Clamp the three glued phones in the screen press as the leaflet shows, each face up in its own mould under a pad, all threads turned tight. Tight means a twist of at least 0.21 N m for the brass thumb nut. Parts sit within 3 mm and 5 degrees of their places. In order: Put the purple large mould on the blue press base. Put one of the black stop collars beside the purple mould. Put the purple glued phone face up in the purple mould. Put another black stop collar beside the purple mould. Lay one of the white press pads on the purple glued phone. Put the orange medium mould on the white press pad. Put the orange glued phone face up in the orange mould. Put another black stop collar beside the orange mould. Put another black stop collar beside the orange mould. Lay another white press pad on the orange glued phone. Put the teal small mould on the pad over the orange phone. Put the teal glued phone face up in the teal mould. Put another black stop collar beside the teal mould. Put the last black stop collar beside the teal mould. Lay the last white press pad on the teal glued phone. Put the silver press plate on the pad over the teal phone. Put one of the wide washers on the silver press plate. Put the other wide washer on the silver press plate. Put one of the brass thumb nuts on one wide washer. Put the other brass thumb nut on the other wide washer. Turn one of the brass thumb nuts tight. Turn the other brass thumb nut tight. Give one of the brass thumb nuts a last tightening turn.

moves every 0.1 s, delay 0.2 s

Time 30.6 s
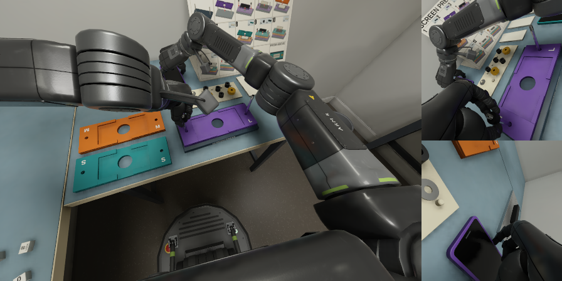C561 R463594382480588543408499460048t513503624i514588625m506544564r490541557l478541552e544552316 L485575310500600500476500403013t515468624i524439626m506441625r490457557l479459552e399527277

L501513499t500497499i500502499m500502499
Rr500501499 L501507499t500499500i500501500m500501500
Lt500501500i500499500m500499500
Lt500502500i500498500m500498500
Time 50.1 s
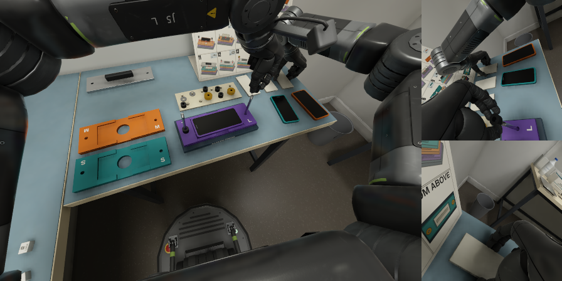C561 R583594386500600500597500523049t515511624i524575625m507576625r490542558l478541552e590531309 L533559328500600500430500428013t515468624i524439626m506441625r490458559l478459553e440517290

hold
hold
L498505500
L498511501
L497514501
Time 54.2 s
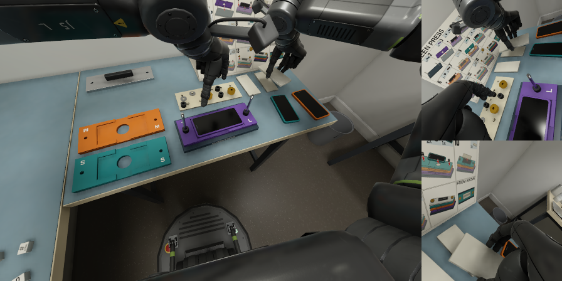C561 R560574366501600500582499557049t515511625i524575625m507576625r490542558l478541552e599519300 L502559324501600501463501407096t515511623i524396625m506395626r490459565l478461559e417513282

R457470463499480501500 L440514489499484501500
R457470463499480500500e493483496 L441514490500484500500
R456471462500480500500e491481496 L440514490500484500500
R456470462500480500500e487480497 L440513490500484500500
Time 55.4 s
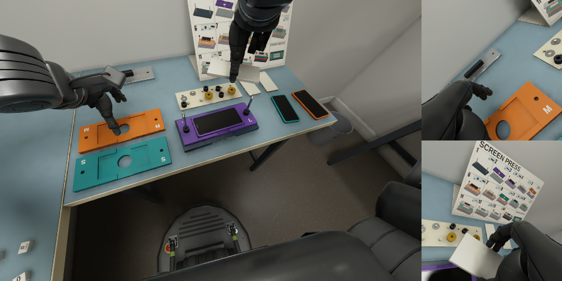C561 R515546326500600501517499599049t515511625i524575625m507576625r490542558l478541552e590500296 L437578314501600501525501403096t515512623i524395624m506395626r490460566l479461560e376526249

R491542490500479501500 L498515499500495501500
R495551494500479501500
R499558497500479501500e514534510
R500558498500481500500e512532509
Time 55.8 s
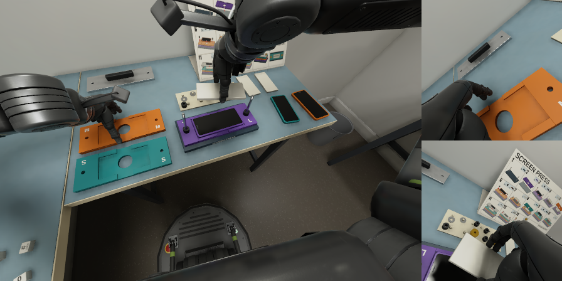C561 R509559321500600500489500599049t515511625i524575625m507576625r490542558l478541552e590505299 L432588313500600501537501407096t515512623i524395624m506395626r490460566l479461560e374531248

R501547499500485500500
R501533499500489500500t499508499r500501500
R501517499
hold
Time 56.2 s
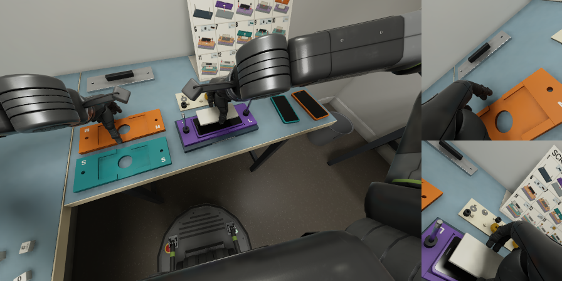C561 R508579321501600500466500594049t515511625i524575625m507576625r490542558l478541552e595517303 L432588313500600501537501407096t515512623i524395624m506395626r490460566l479461560e374531248

hold
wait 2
Rt502508500
R501499500 L501499499
R501499501
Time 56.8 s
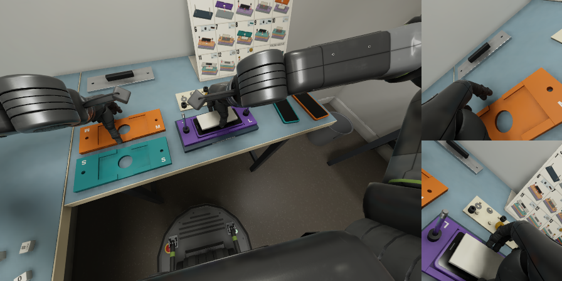C560 R508582321500600500464500593049t514511624i524575625m507576625r490542558l478541552e596520303 L432588313500600501537501407096t515512623i524395624m506395626r490460566l479461560e374531248

L501499499
hold
hold
L501503500
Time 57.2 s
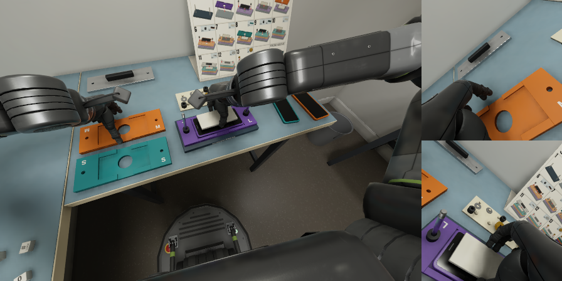C561 R509582321500600500464500593050t515511624i524575625m507576625r490542558l478541552e596520303 L433588313500600501537501407096t515512623i524395624m506395626r490460566l479461560e374531248

L502507501
L502507500
hold
hold
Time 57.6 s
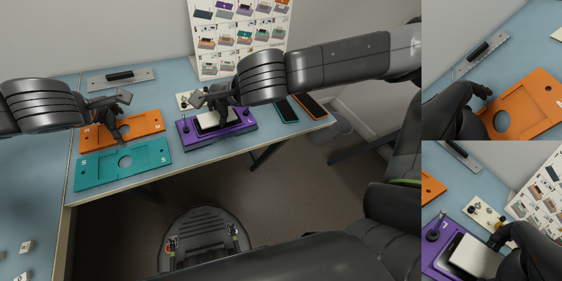C560 R509582321500600500464500593050t515511625i524575625m507576625r490542558l478541552e596520303 L433589314500600501537501407096t515512623i524395624m506395626r490460566l479461560e374532249

hold
R502503498500500501500 L501506500
R504506497500500502500t500506500i500497500m499498500 L501513501
R504508497t500502500i500499500m500499500 L501515500
R503506498t500499500i500501500m500501500 L500510500
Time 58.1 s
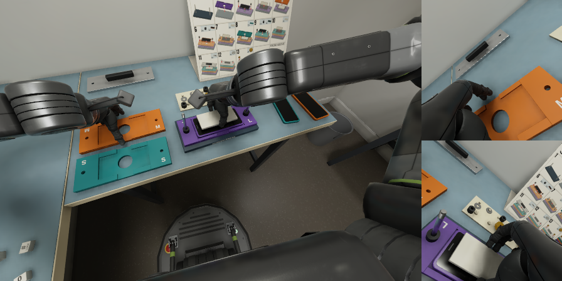C560 R509582321500600500464500593050t515511625i524575625m507576625r490542558l478541552e596520303 L433590314500600501537501407096t515512623i524395624m506395626r490460566l479461560e375532249

R501503499t500499500i500501500
Rt500498500i500502500m500502500 L500504499m501499500
Rt500498500i500503500m500503500
Rt500495500i500507500m500507500r500499501l500500501 L500504499498500499500t500492502i500503501m501503500
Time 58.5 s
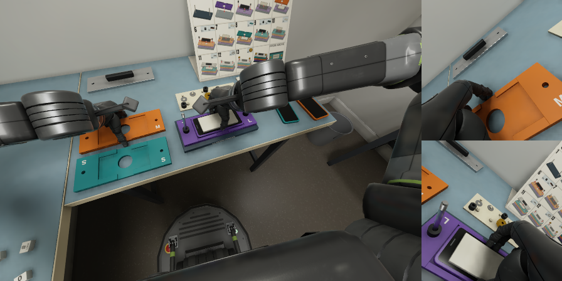C560 R509585321499600500464500593052t515509625i524577625m507577625r490542558l478541552e597522303 L433594314499600502537502407096t515512623i524395625m506395625r490460566l479461560e374534250

Rt500494500i500511500m500510500r500500503l501498503 Li500505501m500506501
Rt500497500r500500504l501498505 L500503498m500506501
Ri499505500r500500504 Li500504500m500507501
R500499499t500501500r500500503l500500504 Lt500498501i500504500
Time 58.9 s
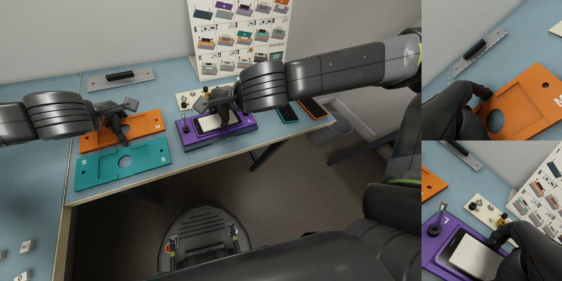C560 R509585321499600500464500593067t515504625i524586626m507586625r490542560l479540554e597523303 L433594315499600502537502407096t515509624i523399626m506396625r490460566l479461560e375535251

Li500503500
Rr500500502l500500502 Li500499500
Lt500493501i500502500m501504501
Lt500481503i500509501m500510501r500500498l500499498
